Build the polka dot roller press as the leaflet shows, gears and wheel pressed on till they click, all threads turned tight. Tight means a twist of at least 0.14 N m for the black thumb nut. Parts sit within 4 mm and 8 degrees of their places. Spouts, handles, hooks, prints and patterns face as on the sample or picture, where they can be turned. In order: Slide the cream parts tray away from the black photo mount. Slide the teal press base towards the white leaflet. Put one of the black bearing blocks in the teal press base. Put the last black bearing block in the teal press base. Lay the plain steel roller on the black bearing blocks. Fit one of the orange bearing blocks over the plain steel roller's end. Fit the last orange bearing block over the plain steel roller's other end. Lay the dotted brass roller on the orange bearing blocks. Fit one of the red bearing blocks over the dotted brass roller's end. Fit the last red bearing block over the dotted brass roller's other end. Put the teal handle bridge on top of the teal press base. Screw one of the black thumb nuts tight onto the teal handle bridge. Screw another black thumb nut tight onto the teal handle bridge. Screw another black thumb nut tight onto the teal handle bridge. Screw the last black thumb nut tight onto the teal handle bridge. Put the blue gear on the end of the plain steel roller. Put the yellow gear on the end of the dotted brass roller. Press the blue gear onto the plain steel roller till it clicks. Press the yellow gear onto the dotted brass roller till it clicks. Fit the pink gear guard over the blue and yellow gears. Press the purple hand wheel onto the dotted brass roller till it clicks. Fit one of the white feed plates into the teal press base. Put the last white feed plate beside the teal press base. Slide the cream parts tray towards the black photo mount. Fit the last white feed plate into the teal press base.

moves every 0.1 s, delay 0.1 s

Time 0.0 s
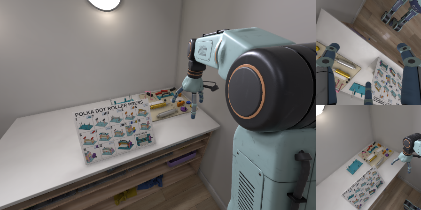C535 R539586371500600501414500449142t500418647i571541647m429541647e540518284 E470535

hold
R500498500
R500492500e500493500
R500485500e501485500
R500479500e501480500
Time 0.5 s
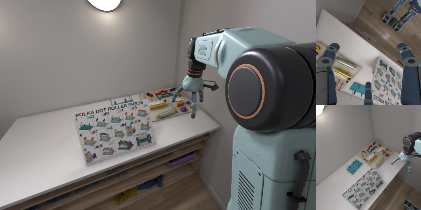C535 R539586371500600501414500449142t500418647i571541647m429541647e540518284 E470535

R500475500e501480500
R500475500e501480500
R500478501e501480500
R499481501e500479500
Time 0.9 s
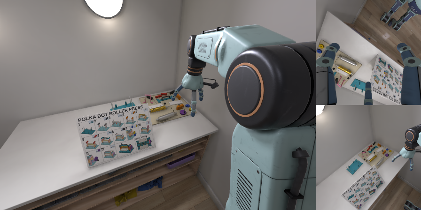C535 R538584372500600501414500449142t500418647i571541647m429541647e540518285 E470535

R499480501e500479500
R500479500e500478500
R500478500e500477499
R500478500e500476499
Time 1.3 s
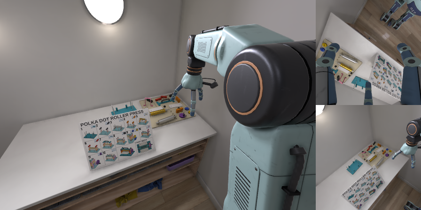C535 R538583372500600501414500449142t500418647i571541647m429541647e540519285 E470535

R500480501e500476500
R500483500e500475500
R500489500e500476500
R500497499
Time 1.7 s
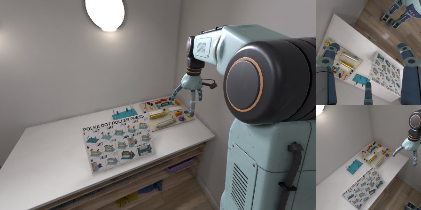C535 R538586373500600501414500449142t500418647i571541647m429541647e540518286 E470535

hold
hold
hold
hold
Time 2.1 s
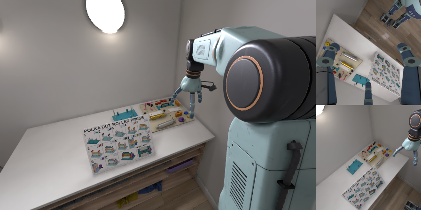C535 R538587373500600501414500449142t500418647i571541647m429541647e540517286 E470535

hold
B506498498
B518495494
B532491489
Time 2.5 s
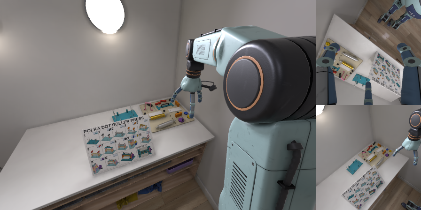C535 R538586373500600501414500449142t500418647i571541647m429541647e540517287 E470535

B543487485
B551485483
B556483481
B557483481
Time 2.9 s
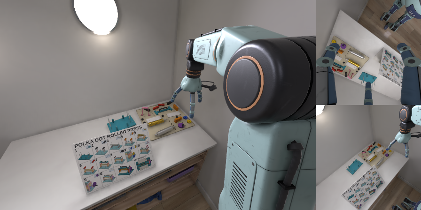C535 R538587373500600501414500449142t500418647i571541647m429541647e540517286 E470535

B555484481
B550485483
B541488486
B529491490
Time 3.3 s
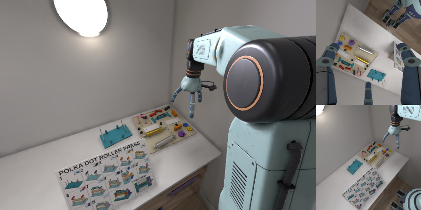C536 R538587372500600500414500449142t500418647i571541647m429541647e540517285 E470535

B516495494
hold
hold
hold
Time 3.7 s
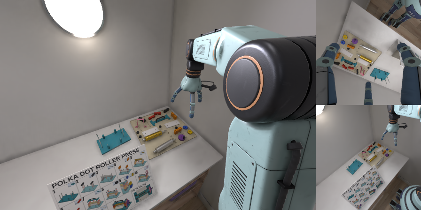C535 R538587373500600501414500449142t500418647i571541647m429541647e540517286 E470535

hold
hold
R500500501
hold
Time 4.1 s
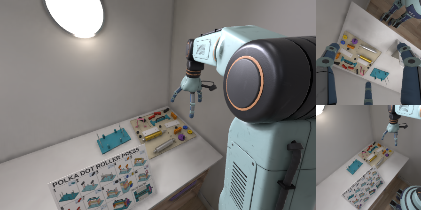C535 R538587373500600501414500449142t500418647i571541647m429541647e540517286 E470535

hold
hold
E500501
E504516
E509542
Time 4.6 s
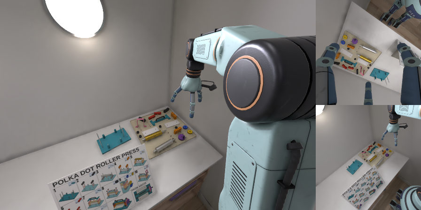C536 R538586373500600501414500450142t500418647i571541647m429541647e540517286 E470536

E515565
E516572
E512555
hold
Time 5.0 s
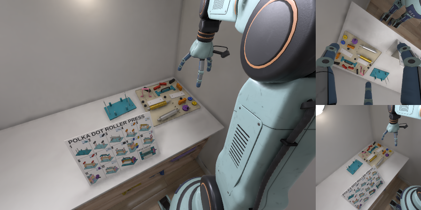C552 R547581373500600501411500455142t500418647i571541647m429541647e544511286 E474552

hold
hold
hold
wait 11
R500499500501505500500t500502500i498499500m502499500
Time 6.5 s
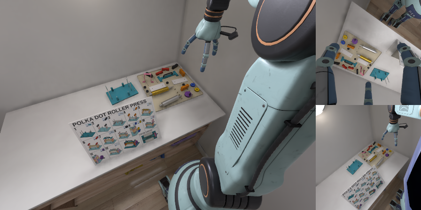C554 R548580373500600501410500456142t500418647i571541647m429541647e544510286 E474554

R500497500502512500500t500512500i490494500m510494500
R500497500504522500500i490494500m510494500
R501499501505531500500t500510499i491495499m509495499
R501503501504539500500t500507499i491495499m509495499
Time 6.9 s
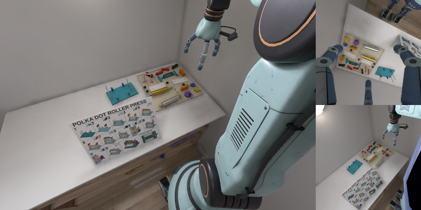C554 R548579374501600505402502479124t500429647i561535647m439535647e544509283 E474554

R501509502504544501500t500505500i490495500m510495500
R501516503503546502500t500505500i495497500m505497500
R501521503502546502500t500506500i496498500m504498500
R501525503501547502500t500499500i495497500m505497500
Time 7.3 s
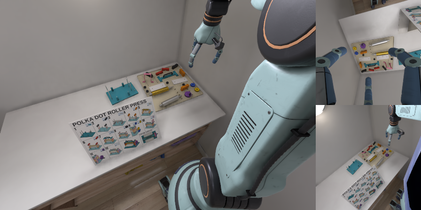C554 R549585375504600509415498552105t500438646i552530647m448530647e544509284 E474554

R501527503501547502500t500511501i480488499m520488499
R502530503501547502500t500503500i501500500m499500500
R502533503500547502500t500502500i505503500m495503500
R501533504500546501500
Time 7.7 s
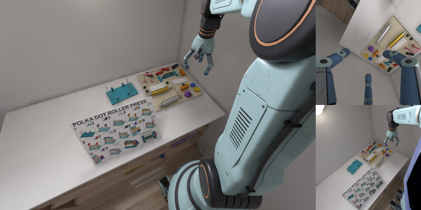C554 R550597376505600507461496592089t500443647i544525647m456525647e544511289 E474554

R501535504501547500500
R501536503501547500500i502501500
R501537503501546500500
R502538503501546500500
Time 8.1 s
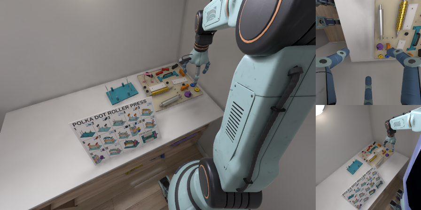C554 R550612377508600502530495595099t500442647i550529647m451529647e544515298 E474554

R502539503502547499500
R501539503502546498500
R501540503502546498500
R501541504502546498500
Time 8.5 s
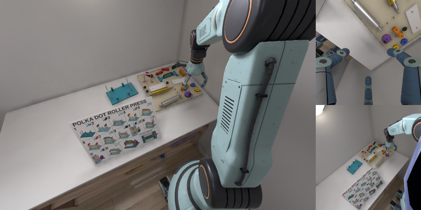C554 R551632379510599497589492545099t500442647i550529647m450529647e544521308 E474554

R501541503502546498500
R501541503503545497500
R501540502503544496500
R501536502503539497500
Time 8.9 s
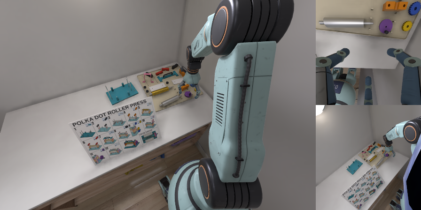C554 R551650380511599493597488478099t500442647i550529647m450529647e544530319 E474554

R501530501503531498500
R500520500502520498500
R500512500501511499500
R500505500501505499500
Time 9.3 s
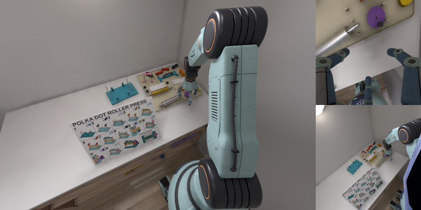C554 R552660380511599493584487447099t500442647i550529647m450529647e544535325 E474554

hold
hold
hold
hold
hold
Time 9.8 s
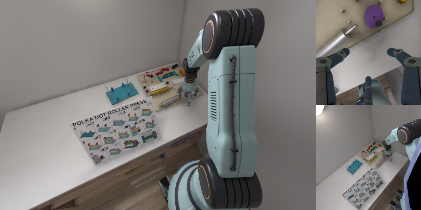C554 R552660380511599493583487445099t500442647i550529647m450529647e543535325 E474554

hold
R500502500
R501505500
R501510500500499501500
R502514500
R502517500
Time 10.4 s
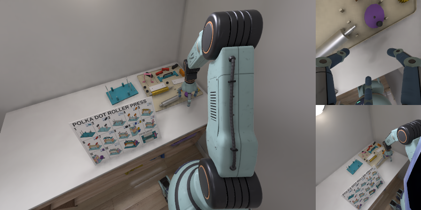C554 R552664380510599493583487446099t500442647i550529647m450529647e544537327 E474554

R501519501
R501519500
R501518500
R500515499
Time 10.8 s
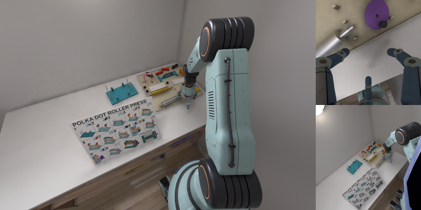C554 R553672380510599493583487446099t500442647i550529647m450529647e544542331 E474554

R500512498
R502508495
R505505491499500500500
R507503486498500501500
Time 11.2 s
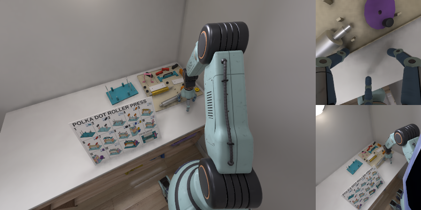C554 R553677379510599493583487446100t500441647i550529647m450529647e545544332 E474554

R509502481t500503500
R511502474497499500500t500508500
R512503471496498500500t500512501
R512503469495498500500t500520502
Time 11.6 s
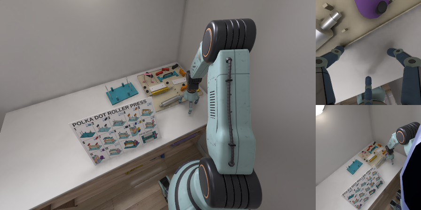C554 R558676371508599492583489445110t500426644i550529647m450529647e548541329 E474554

R513502469495498499500t500525503
R514502469495498499500t500529503
R514502469494497499500t500532502
R514502468494497499500t500535501
